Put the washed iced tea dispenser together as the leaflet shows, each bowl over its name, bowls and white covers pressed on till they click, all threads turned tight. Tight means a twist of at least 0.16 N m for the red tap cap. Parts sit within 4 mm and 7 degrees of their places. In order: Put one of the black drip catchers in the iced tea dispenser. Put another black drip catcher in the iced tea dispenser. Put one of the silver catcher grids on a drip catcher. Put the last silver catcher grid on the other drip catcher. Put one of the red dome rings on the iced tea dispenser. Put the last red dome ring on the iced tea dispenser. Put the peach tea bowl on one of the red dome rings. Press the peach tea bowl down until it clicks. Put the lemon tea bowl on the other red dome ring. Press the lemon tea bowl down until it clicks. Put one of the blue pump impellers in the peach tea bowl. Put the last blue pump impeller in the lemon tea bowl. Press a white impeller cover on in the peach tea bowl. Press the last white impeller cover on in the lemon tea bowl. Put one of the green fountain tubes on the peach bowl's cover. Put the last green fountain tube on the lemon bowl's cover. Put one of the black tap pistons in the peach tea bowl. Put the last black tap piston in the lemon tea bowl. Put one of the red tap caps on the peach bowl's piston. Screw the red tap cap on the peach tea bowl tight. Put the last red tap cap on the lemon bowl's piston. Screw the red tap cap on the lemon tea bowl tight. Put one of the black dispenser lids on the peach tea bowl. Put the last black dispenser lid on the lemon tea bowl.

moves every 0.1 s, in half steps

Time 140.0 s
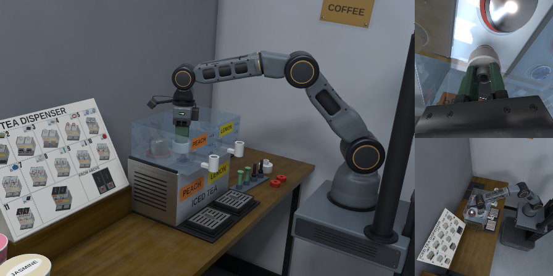C519 R490614575499600500504500600022e573552566

R513544500501500502500
R506542500
R503534500
R503526500
R500522500
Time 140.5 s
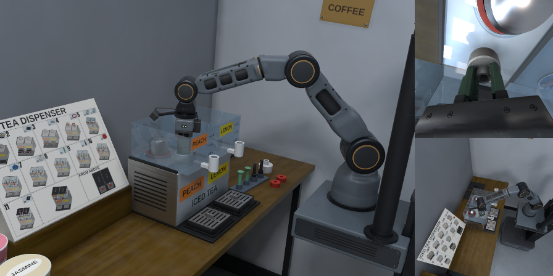C519 R492623575499600500504500600022e573552566

R500524500
R500532500
R500532500
hold
R500518500
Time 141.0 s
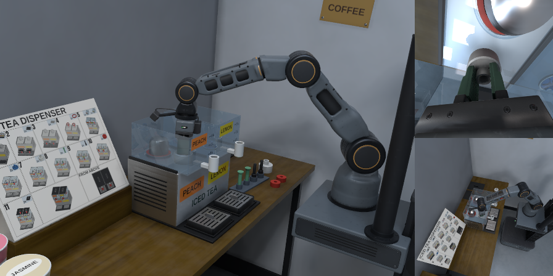C519 R492624575497600500504500600022e573552566

R500508500
R500498500
R500492500
R500490500
hold
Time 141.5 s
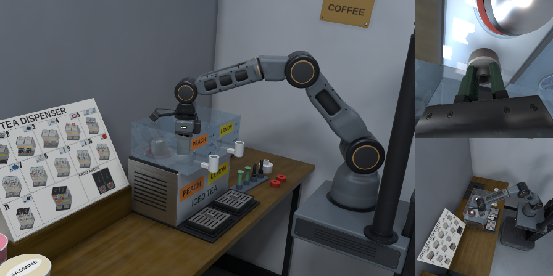C519 R492624575499600500504500600022e573552566

hold
R500490500500500500511
hold
hold
hold
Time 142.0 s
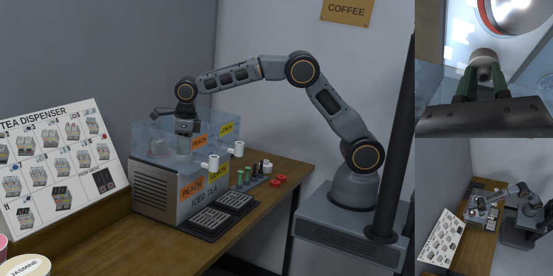C519 R491622575498600500504500600031e574552566

hold
hold
R501492502
R501472502
R500444500500500500511
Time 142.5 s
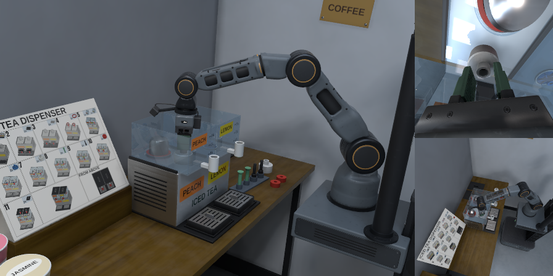C519 R492618575499600500504500600033e574551566

R500416500
R500392500
R500382500
R503380503
R506380508
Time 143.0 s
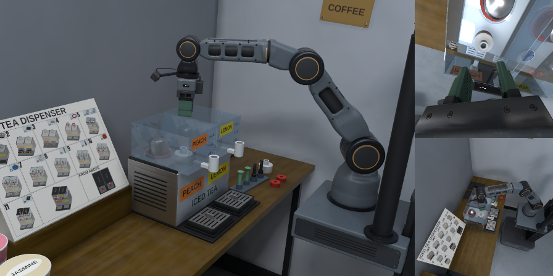C519 R492592575499600500504500600044e576550566

R516392523
R529416538
R545446556499500498500
R558476572
R568504584
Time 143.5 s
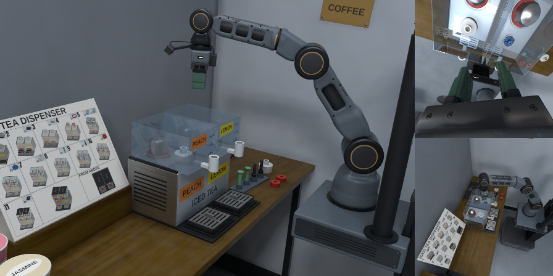C519 R503573589499600500504501600044e581546570

R572528589
R573540590
R573544590
R573544590
R573544590
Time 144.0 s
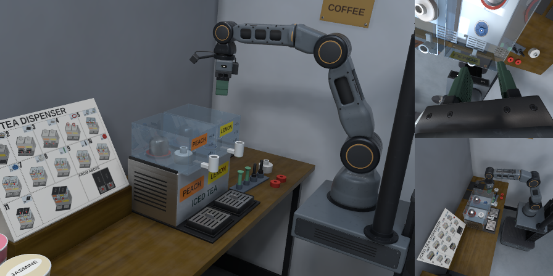C519 R520583610499600499504501600044e597539574

R573544590
R573546590
R572544589
R570546590
R571546591
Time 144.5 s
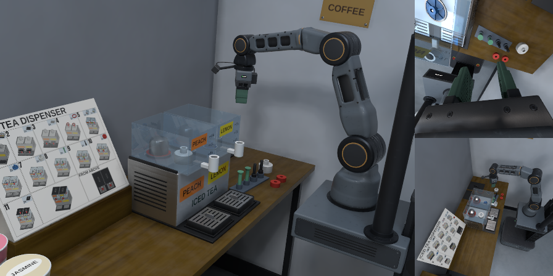C519 R541596636499600499504501600044e604537579

R573546590
R573544590502500499500
R572544589
R570548590
R569552588
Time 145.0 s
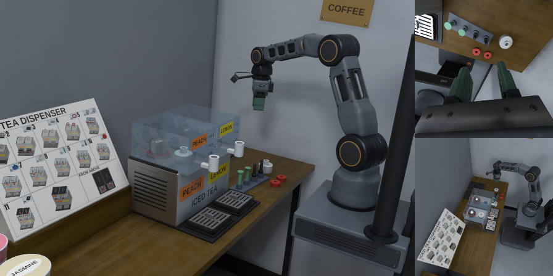C519 R560608660499600499504501600044e606540590

R565560584
R560572578
R552588566
R541602552
R528614537
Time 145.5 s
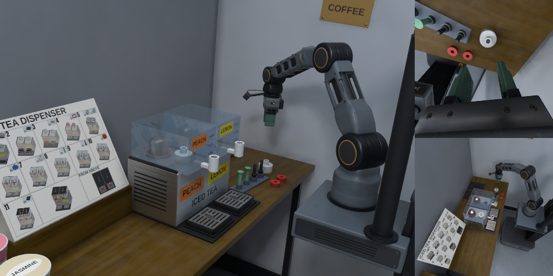C519 R574631677499600499504501600044e606548604

R514620522
R506618510
R500612503
R497592500
R497566500
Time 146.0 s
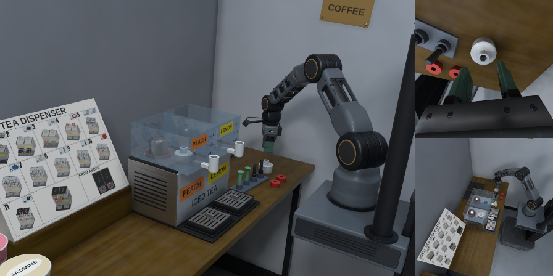C519 R576658679499600500504500600044e603559615

R499538498
R499516498
hold
R500500500
hold
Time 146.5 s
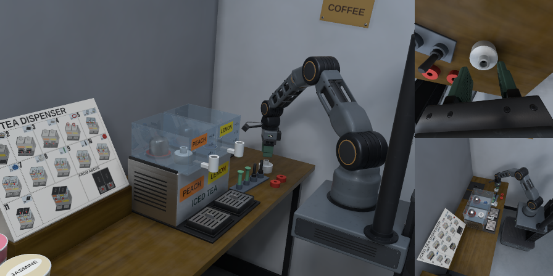C519 R575662679499600500504500600044e602561617

R500512500
R502534499
R502548499500500497500
R503546500
R500530500
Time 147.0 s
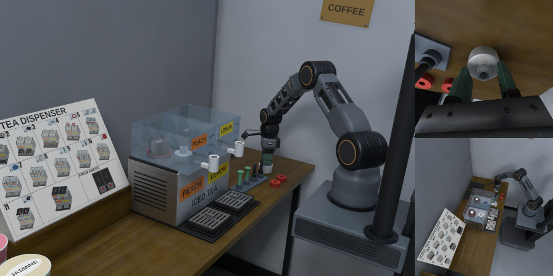C519 R576670679501600500504500600044e600566620

hold
hold
R500500500500500500460
R500500500500500500460
R500500500500500500460
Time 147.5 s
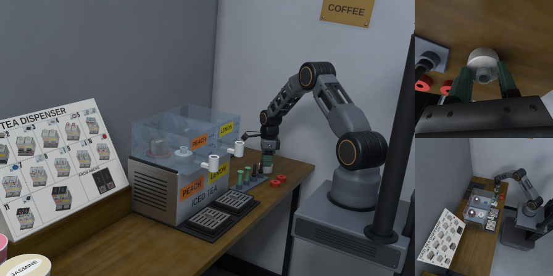C519 R576672679501600500504500600044e600567620

hold
hold
R500500500500500500466
hold
hold
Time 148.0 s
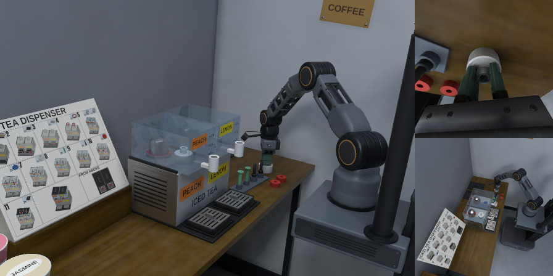C519 R576672679501600500504500600022e600567620

hold
hold
R500480500
R500456500
R497424497
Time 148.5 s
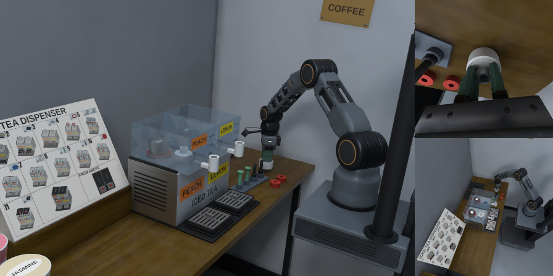C519 R576666679501600500504500600022e601564619

R494400492
R486382486
R478380477
R466384466
R457390455
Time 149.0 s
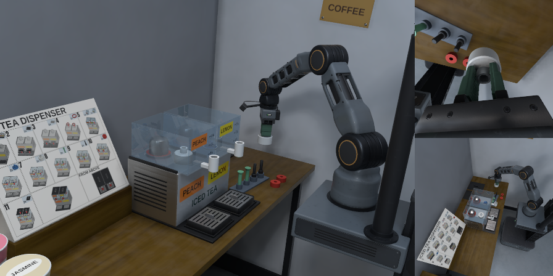C519 R570636673501600501504499600022e604550606

R447400446
R440408438
R436414433
R434418430498500501500
R431420430
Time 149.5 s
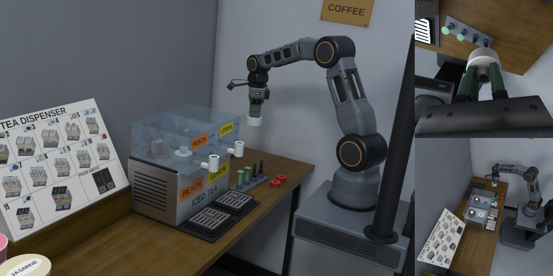C519 R556614657501600500504500600022e603542592

R430420429
R430420429
R431420430
R431420430
R431420430
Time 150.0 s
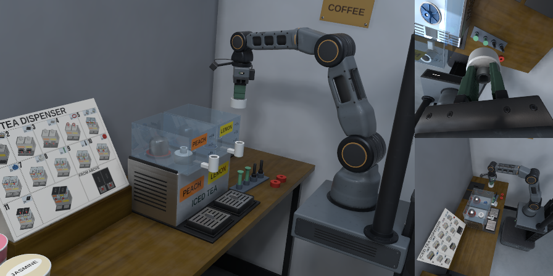C519 R538593639500600500504500600022e601539583

R431420430
R431422430
R430428429
R430438429
R435464435
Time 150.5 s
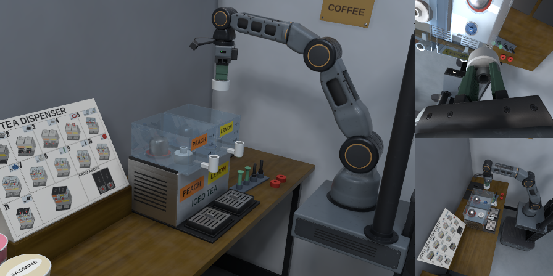C519 R518572618500600500504500600022e591542580

R445498444
R458542459
R471576472
R484604484
R495616494
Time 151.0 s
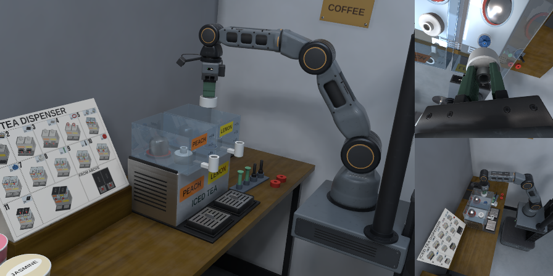C519 R510589609500600500504500600022e587544577

R500618500
R500606500
R500580500
R500554500
R501526502
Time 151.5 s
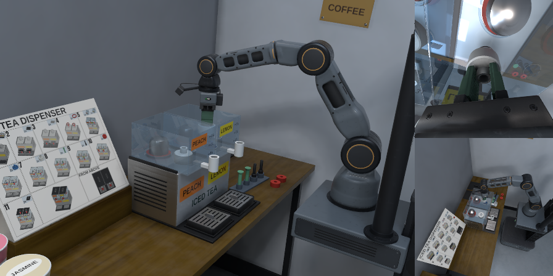C519 R510611610500600500504500600022e586545577

hold
R500500500
hold
R502502499
R513512500
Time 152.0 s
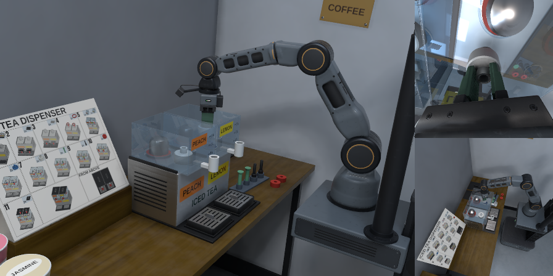C519 R510611609500600500504500600022e586545577

R523524499
R523538499
R513546500502500499500
R504542499
R502530499
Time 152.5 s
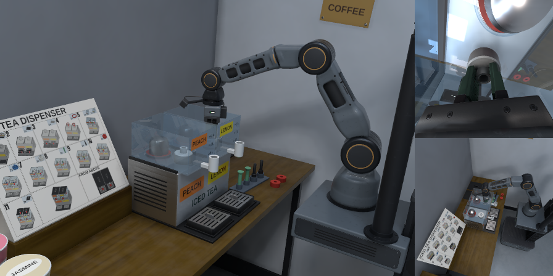C519 R514621609501600501504499600022e587544577

R502524499
R500522500
R500524500
R498532501
R500532500
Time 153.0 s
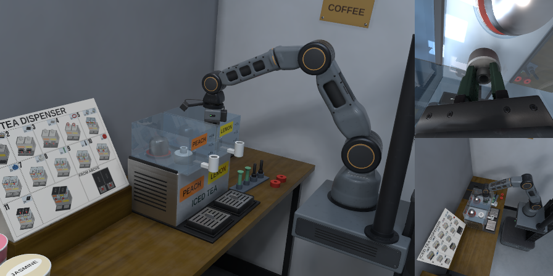C519 R514624609499600501504499600022e586545578

R500528500
R500518500
R500506500
R500498500
R500490500
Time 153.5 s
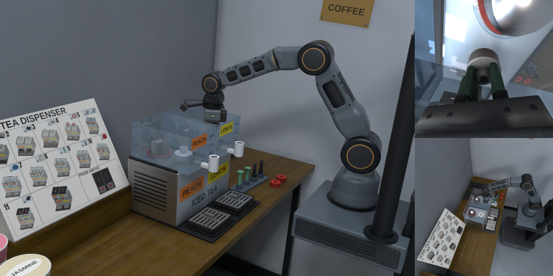C519 R514624609500600500504500600022e586545578

hold
hold
R500490500500500500511
hold
hold
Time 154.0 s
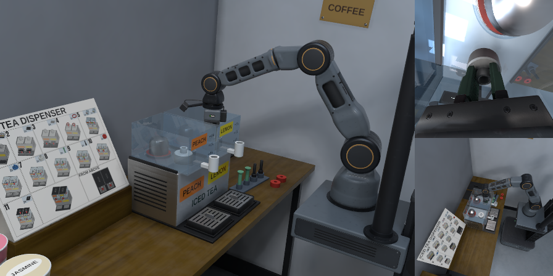C519 R514624609500600500504500600022e586545578

hold
hold
hold
hold
hold
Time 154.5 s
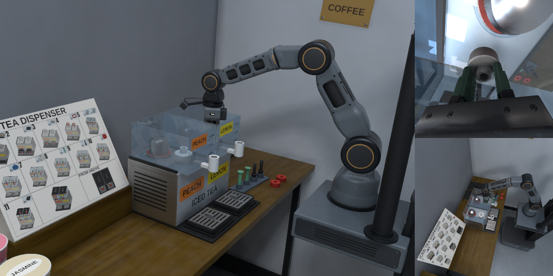C519 R514622609500600500504500600033e586544577

R502498499
R502482499
R500460500500500500509
R500430500
R500402500
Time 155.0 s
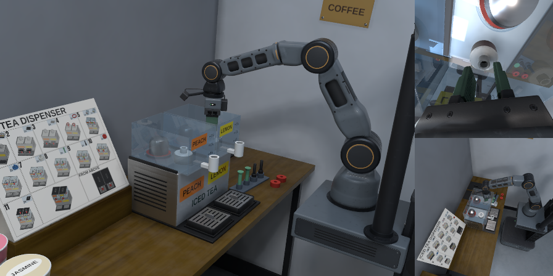C519 R514614609500600500504500600033e588543577

R500384500
R501378502500498500500
R507378505500494503500
R513386510500490503500
R528410518500486506500
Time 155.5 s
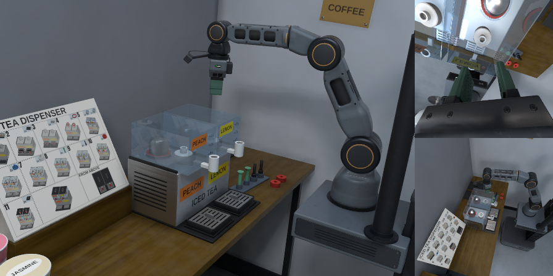C519 R515583610499600501500499600042e592541575

R542442528500482506500
R561484538499478508500
R571520545498476510500
R577552548498472510500
R573576546497468513500
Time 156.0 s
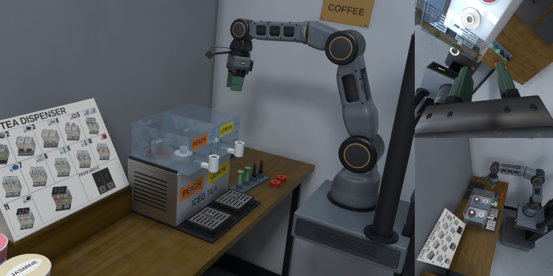C519 R533583621489599497477500597042e605536574

R561596538497466513500
R548606530496468511500
R532614520496474508500
R522620513496480508500
R512622505500488506500
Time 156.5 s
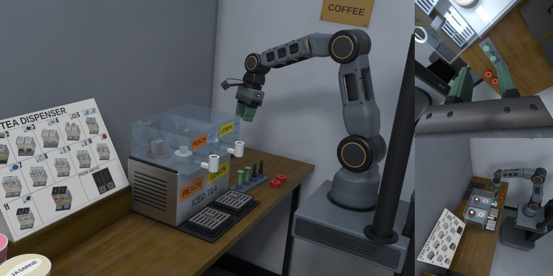C519 R543613627481598490454500589042e609535576

R506622500
R500622500
R500622500
R500616500
R502604499
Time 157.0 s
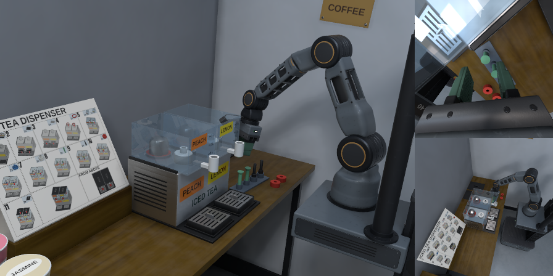C519 R543645627481598490453500589042e599541586

R500578500
R500552500500500500500
R500524500
R500508500
hold
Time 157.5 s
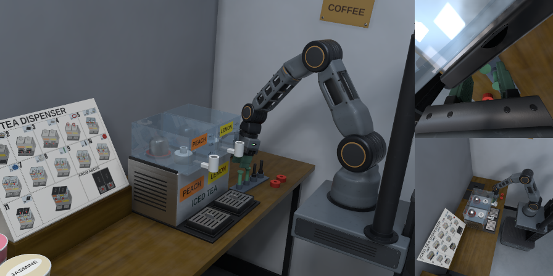C519 R543654627481598490453500588042e594545591

hold
R500514500
R501530502
R501544502
R501544502
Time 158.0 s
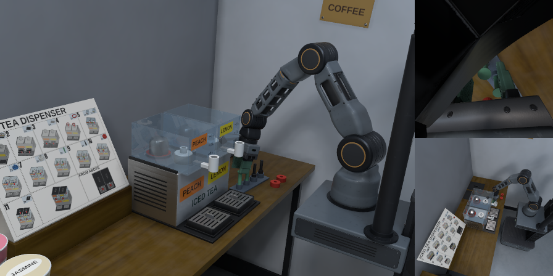C519 R543661628481598490453500588042e592548593

R500536500
R500524500
R500512500
hold
hold
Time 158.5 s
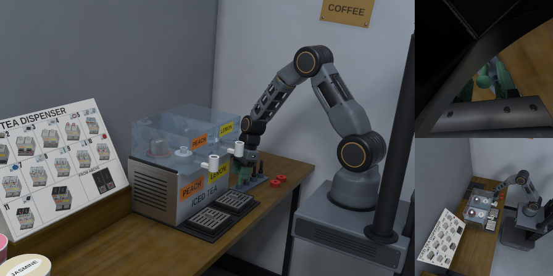C519 R543666628481598490453500588042e589551596

R500498500500500500460
R500500500500500500460
R500500500500500500460
hold
hold
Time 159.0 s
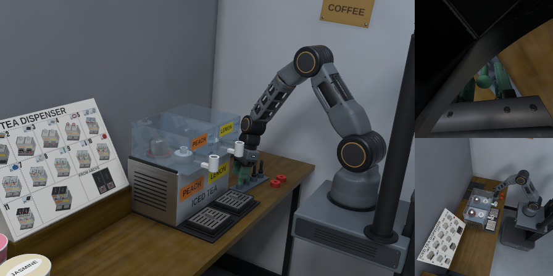C519 R543665628481598490453500588031e589551596

R500500500500500500464
hold
hold
hold
hold
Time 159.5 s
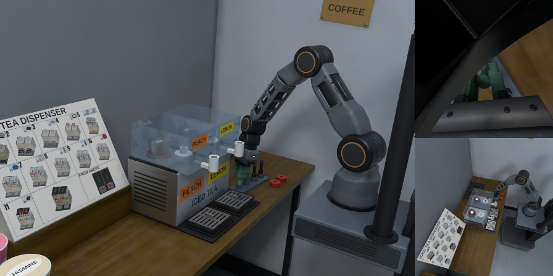C519 R543665628481598490453500588022e589550596

hold
hold
R500480500
R500456500
R500424500
